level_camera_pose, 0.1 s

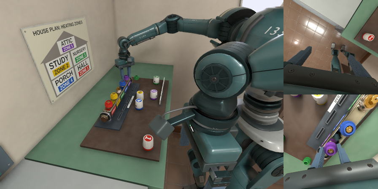R -100 414 845, 0 100 0, -79 0 -61, 37. L 106 284 175, 0 100 0, -7 0 100, 110. Base. Camera 520, 0 54 84, 100 0 0
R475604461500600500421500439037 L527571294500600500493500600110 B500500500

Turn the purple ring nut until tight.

R475604461500600500401500485001
